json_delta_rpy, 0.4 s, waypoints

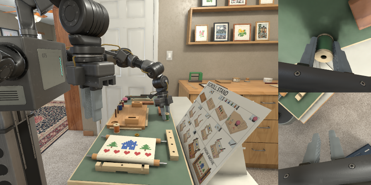R 400 -400 264, -1 0 -100, 79 -61 0, 18. L 697 90 38, 16 -21 -97, 80 60 0, 29. Base. Camera 490 -741 399, 5 97 -24, 100 -6 -1

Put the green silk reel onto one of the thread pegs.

{"right": {"position": {"x": -0.2, "y": 0.4, "z": 0.3}}, "left": {"position": {"x": -7.7, "y": 2.3, "z": 6.3}, "rotation": {"roll": 0.2, "pitch": 0.2, "yaw": -1.7}, "grip": 0.00}}
